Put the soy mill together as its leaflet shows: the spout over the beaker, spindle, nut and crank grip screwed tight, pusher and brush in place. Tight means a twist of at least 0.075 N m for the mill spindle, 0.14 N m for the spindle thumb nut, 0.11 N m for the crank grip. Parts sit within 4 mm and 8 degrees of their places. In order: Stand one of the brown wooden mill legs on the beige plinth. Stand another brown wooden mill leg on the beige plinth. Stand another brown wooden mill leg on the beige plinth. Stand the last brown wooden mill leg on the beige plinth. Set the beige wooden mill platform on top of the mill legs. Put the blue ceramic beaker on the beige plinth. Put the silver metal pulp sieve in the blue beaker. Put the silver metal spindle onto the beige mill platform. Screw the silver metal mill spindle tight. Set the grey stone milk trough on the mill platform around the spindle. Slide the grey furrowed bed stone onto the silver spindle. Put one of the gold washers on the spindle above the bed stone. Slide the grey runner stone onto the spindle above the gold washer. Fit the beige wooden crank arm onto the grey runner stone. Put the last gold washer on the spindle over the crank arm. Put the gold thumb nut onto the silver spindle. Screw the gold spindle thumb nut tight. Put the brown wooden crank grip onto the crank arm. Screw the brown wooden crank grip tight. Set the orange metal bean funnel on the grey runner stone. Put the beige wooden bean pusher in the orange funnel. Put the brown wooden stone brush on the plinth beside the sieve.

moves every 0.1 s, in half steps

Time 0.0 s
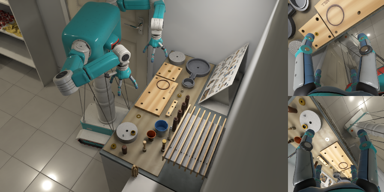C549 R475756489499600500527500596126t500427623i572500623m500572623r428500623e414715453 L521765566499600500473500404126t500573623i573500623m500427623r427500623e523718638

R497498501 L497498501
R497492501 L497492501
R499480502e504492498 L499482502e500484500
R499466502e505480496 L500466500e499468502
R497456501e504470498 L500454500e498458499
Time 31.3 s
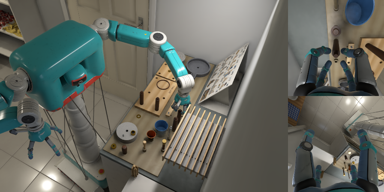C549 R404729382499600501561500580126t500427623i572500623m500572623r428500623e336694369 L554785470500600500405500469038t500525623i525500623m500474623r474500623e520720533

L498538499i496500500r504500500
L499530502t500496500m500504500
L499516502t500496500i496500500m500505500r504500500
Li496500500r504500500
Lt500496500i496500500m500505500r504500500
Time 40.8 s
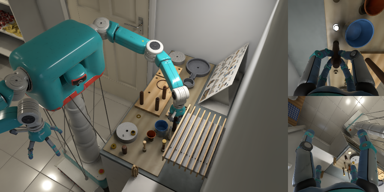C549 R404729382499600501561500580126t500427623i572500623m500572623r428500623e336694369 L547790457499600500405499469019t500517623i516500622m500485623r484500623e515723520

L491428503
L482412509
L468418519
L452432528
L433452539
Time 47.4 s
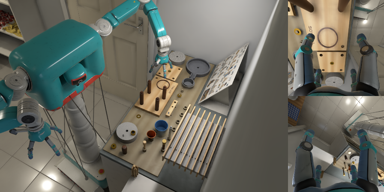C549 R404729382499600501561500580126t500427623i572500623m500572623r428500623e336693369 L532786553499600500405499469126t500572623i572500623m500428623r428500623e500695606

L557540580t500501500
L554542577
L550548572
L544552563
L529548543
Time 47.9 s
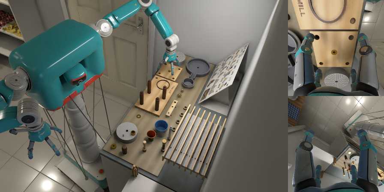C549 R404729382499600501561500580126t500427623i572500623m500572623r428500623e336693369 L546799573499600500405499469126t500573623i573500623m500428623r427500623e500700606

L514540522
L504522508
hold
hold
hold
L502510497501502498500e509504490
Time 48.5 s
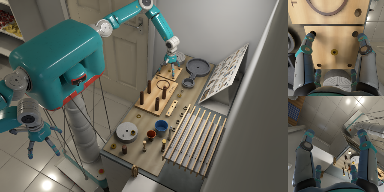C549 R404728382499600501561500579126t500427623i572500623m500572623r428500623e336693369 L547804574500600500405500469126t500573623i573500623m500428623r427500623e502704605

L506522494t500496500i496500500m500504500r504500500
L506526494t500495500i495500500m500505500r505500500
L500524500
L497514501t500496500i496500500m500504500r503500500
Lt500496502i493500502m500507502r507500502
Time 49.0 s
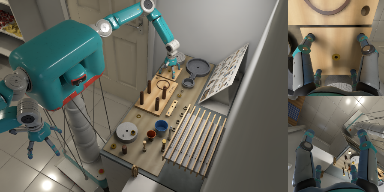C549 R404728382499600501561500580126t500427623i572500623m500572623r428500623e336694369 L548809573500600500405500470126t500570622i570500622m500430622r430500623e504707603

Lt500492503i487500504m500514504r513500504
Lt500491503i485500504m500515504r515500504
Lt500489503i484500504m500516504r516500504
Lt500489503i482500504m500518504r517500504
Lt500488503i481500504m500519504r519500504
Lt500487503i479500504m500521504r521500504
Lt500486503i477500504m500523504r522500504
Lt500485503i476500504m500525504r524500504
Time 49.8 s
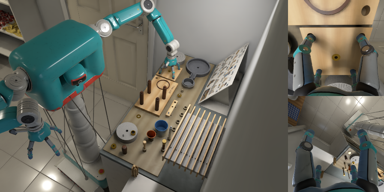C549 R404729382499600501561500580126t500427623i572500623m500572623r428500623e336694369 L548809573500600501405501470125t500569623i569500623m500431623r431500623e504707603

Lt500484503i474500504m500526504r526500504
Lt500483503i472500504m500528504r527500504
Lt500481503i471500504m500530504r529500504
Li469500504m500531504r531500505
Lt500479504i467500504m500533504r532500504
Lt500478503i466500503m500535503r534500503
Lt500477503i464500503m500536503r536500503
L500500500
L500484500
L498462499
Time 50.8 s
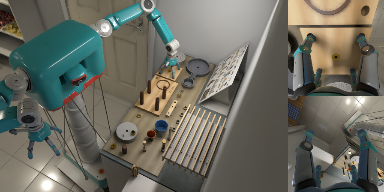C549 R404729382499600501561500580126t500427623i572500623m500572623r428500623e336694369 L548808573501600501405501470117t500568624i568500624m500438625r438500625e504706603

L494440491m500527502r526500502
L490422479m500512499r512500499
L485418466
L478428454t500481497i472500489m500519490r520500490
L475440447t500498497i502500497m500495497r495500497
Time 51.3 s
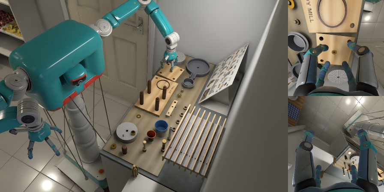C549 R404728382499600501561500580126t500427623i572500623m500572623r428500623e336694369 L545789566501600501405501470060t500544626i531500625m500470625r470500625e499696606

L483464464t500507497i490500498m500509498r510500498
Lt500503499i499500502m500501502r501500502
L500498500t500495499i496500500m500504500r504500500
L499498502t500495500i495500500m500505500r505500500
Lt500495500i495500500m500505500r506500500
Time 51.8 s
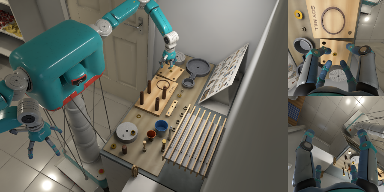C549 R404728382499600501561500580126t500427623i572500623m500572623r428500623e336694369 L543785561500600500405500470052t500541623i524500623m500476623r476500623e499695606

Lt500495500r505500500
Lt500495500i495500500m500505500r505500500
Lt500495500i495500500m500505500r506500500
Lt500495500i495500500m500505500
Lt500495500i494500500m500505500r506500500
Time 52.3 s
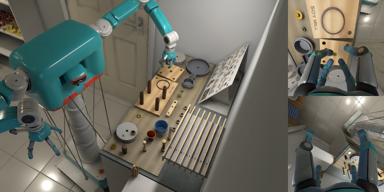C549 R404729382499600501561500580126t500427623i572500623m500572623r428500623e336694369 L542785561500600500405500470038t500534623i517500623m500483623r484500624e499695606

Lt500495500i494500500m500505500r506500500
Lt500495500i494500500m500505500r506500500
Lt500495500i494500500m500506500r506500500
Lt500494500i494500500m500506500r506500500
Lt500494500i494500500m500506500r507500500
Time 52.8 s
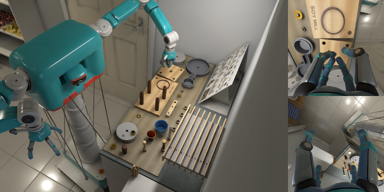C549 R404729382499600501561500580126t500427623i572500623m500572623r428500623e336694369 L542785561500600500405500470023t500527623i509500624m500490624r491500624e499695606

Lt500494500i494500499m500506499r506500499
Lt500494500i495500499m500506499
Lt500494500
Lt500494500i496500499
Lt500494500
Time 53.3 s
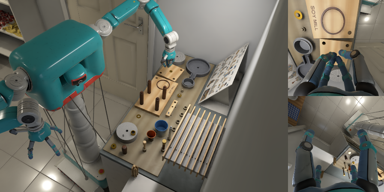C549 R404729382499600501561500580126t500427623i572500623m500572623r428500623e336694369 L542785561500600500405500470012t500517623i507500625m500492625r494500625e499695606

Lt500494500
Lt500498500i506500499m500496498r494500499
L501500503t500508500i516500498m500486498r484500499
L502502504t500518499i523500498m500478498r476500498
L503506507t500524499i529500499m500472499r471500499
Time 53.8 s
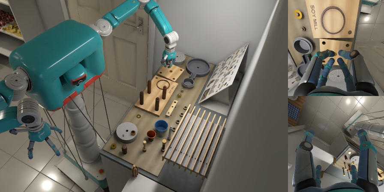C549 R404729382499600501561500580126t500427623i572500623m500572623r428500623e336694369 L543785562500600501405500470025t500521623i517500623m500482623r483500623e499695606

L504508508500502500500t500527500i530500500m500471500r470500500
L504510508t500527500i530500500m500470500r470500500
L505510511500502500500t500527500i530500500m500470500r470500500
L507512512500502500500t500527500i529500500m500471500r471500500
L508514513500504500500i521500499m500479499r479500499
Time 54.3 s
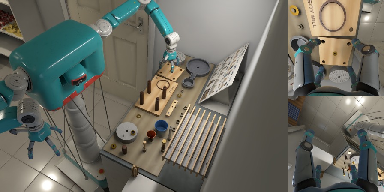C549 R404729382499600501561500580126t500427623i572500623m500572623r428500623e336694369 L545789564500600501404500471111t500562624i561500624m500438624r438500624e500697606

L509518516500504500500r489500499
L510520517500504500500t500503499
L510520517500506500500
L509520518500506500500
L509520518498504499500
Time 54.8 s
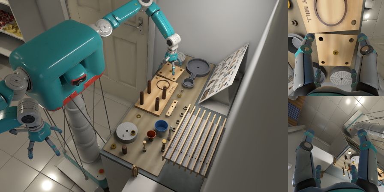C549 R404729382499600501561500580126t500427623i572500623m500572623r428500623e336694369 L547795569500600501403500476126t500572623i573500623m500427623r427500623e501700605

L509518516498504499500
L508518513500504500500
L507518512500504500500
L505514511
L504512508500502500500
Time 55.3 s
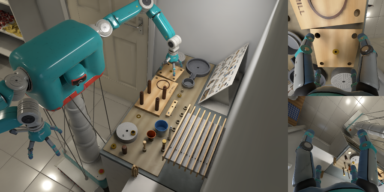C549 R404729382499600501561500580126t500427623i572500623m500572623r428500623e336694369 L550800572500600500402500479126t500573623i573500623m500427623r427500623e502703605

L503512507
L502512504
L501508503
L501506503
hold
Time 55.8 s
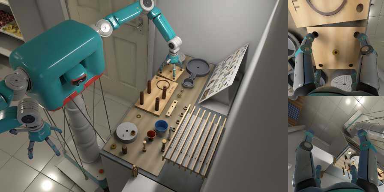C549 R404729382499600501561500580126t500427623i572500623m500572623r428500623e336694369 L551803573500600500402500480126t500573623i573500623m500427623r427500623e503705604

hold
hold
L498510499500502500500
L498524499t500495500i496500500m500505500r504500500
L500528500t500494500i495500500r505500500
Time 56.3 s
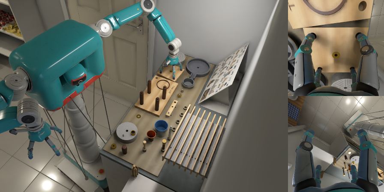C549 R404729382499600501561500580126t500427623i572500623m500572623r428500623e336694369 L551807573500600500402500481126t500570623i570500623m500430623r430500623e504707603

L499522502i495500500m500505500
L497512501t500496500r504500500
Lt500495502i492500502m500508502r508500502
Lt500493503i488500504m500512504r512500504
Lt500492503i487500504m500514504r513500504
Lt500490503i486500504m500515504r514500504
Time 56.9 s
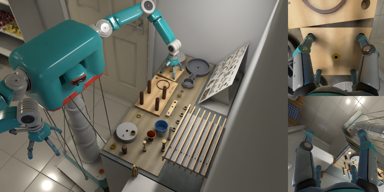C549 R404729382499600501561500580126t500427623i572500623m500572623r428500623e336694369 L551809573500600500402500480125t500569623i569500623m500431623r431500623e505708603

Lt500490503i484500504m500516504r516500504
Lt500489503i483500504m500518504r517500504
Lt500487503i481500504m500519504r519500504
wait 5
L499500502
L499492502
L500488500t500491502i486500503m500515503r514500503
L498490499t500495500i490500501m500510501r510500501
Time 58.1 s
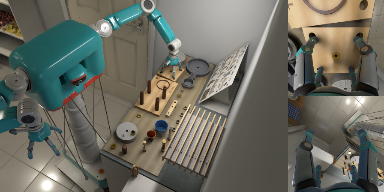C549 R404729382499600501561500580126t500427623i572500623m500572623r428500623e336694369 L551807573500600500402500481111t500562625i562500625m500438625r438500625e504707603

L498488499t500494500i488500501m500512501r512500501
Lt500493501i486500502m500514502r513500502
Lt500495501i484500502m500515502r515500502
Lt500496501i483500502m500517502r514500502
L500496500t500496501i481500502m500519502r509500501
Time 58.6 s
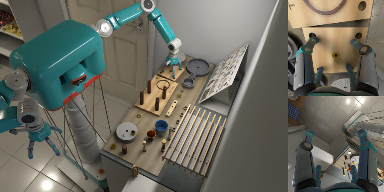C549 R404728382499600501561500580126t500427623i572500623m500572623r428500623e336694369 L550806573500600500402500481104t500554626i562500625m500437625r450500627e504707603

Lt500496500i479500502m500521502r508500500
Lt500495500i478500502m500523502r508500500
Lt500496500i476500502m500524502r508500500
Lt500496500i474500501m500526501r506500499
Lt500496500i472500501m500528501r507500499
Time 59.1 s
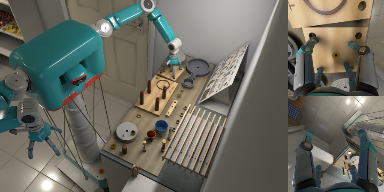C549 R404728382499600501561500580126t500427623i572500623m500572623r428500623e336694369 L551806573500600500402500481098t500548626i562500625m500438625r460500627e504707603

Lt500496500i471500500m500529501r507500499
Lt500496500i469500500m500531501r506500500
Lt500497500m500532500
Lr503500500
hold
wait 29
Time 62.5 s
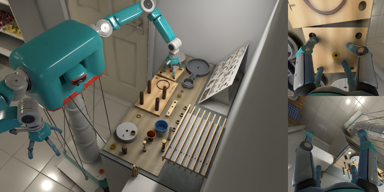C549 R404729382499600501561500580126t500427623i572500623m500572623r428500623e336694369 L551806573500600500402500481092t500543626i562500625m500438625r468500626e504707603

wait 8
Lt500501500i470500500m500530500r499500500
L499500502t500510501i482500503m500518503r487500502
Lt500521499i500500501m500500501r469500500
Lt500525497i510500498m500490498r460500497
Lt500520496i512500497m500489497r460500494
Li511500497m500490497r479500494
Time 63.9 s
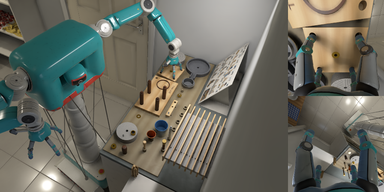C549 R404729382499600501561500580126t500427623i572500623m500572623r428500623e336694369 L551806573500600500402500481126t500570624i570500624m500430624r430500624e504707603

L498498499t500505499i505500499m500496499r493500498
Li501500500
hold
hold
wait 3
L501504503
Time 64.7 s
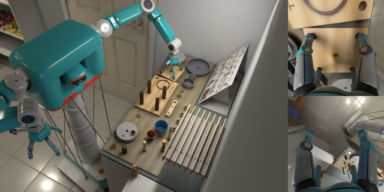C549 R404729382499600501561500580126t500427623i572500623m500572623r428500623e336694369 L551807573500600500402500481126t500573623i573500623m500427623r427500623e504707603

L501512503501500498500
L501516503
L500512500
L500506500
hold
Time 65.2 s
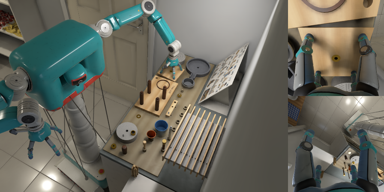C549 R404729382499600501561500580126t500427623i572500623m500572623r428500623e336694369 L551810573500600500402500481126t500573623i573500623m500427623r427500623e505709602

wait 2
Lt500495500i495500500m500505500r505500500
hold
Lt500499500i499500500m500502500r502500500
Lt500493503i488500504m500512504r512500504
Lt500484505i475500506m500526506r525500506
Lt500476505i464500505m500536505r535500505
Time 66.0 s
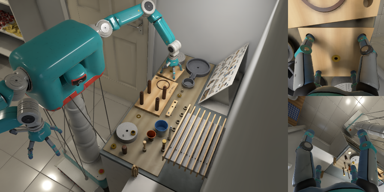C549 R404729382499600501561500580126t500427623i572500623m500572623r428500623e336694369 L551810573500600500402500481126t500570624i570500624m500430623r430500624e505709602

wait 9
L500500500
hold
hold
L500494500
L500488500
L500482500
L499482502
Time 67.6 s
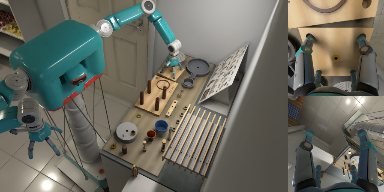C549 R404729382499600501561500580126t500427623i572500623m500572623r428500623e336694369 L551809573500600500402500481125t500569624i569500624m500431624r431500624e504708603

L499488502
L499492502
hold
hold
L498476499
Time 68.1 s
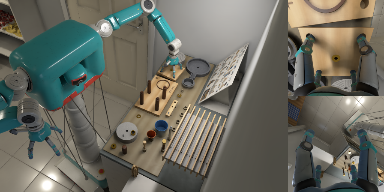C549 R404729382499600501561500580126t500427623i572500623m500572623r428500623e336694369 L551807573500600500402500481125t500569624i569500624m500431624r431500624e504707603

L496454495498498499500
L493436486
L487426477500498500500
L481426463
L475432452500496500500
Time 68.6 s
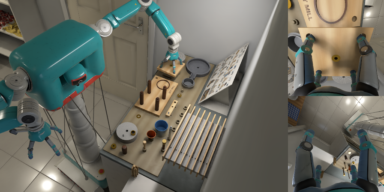C549 R404728382499600501561500580126t500427623i572500623m500572623r428500623e336694369 L548791568501600500402501479125t500569624i569500624m500431624r431500624e500699606

L470440444
L468448437499496502500
L465456433499496502500
L463462429500496500500
L463466427500496500500
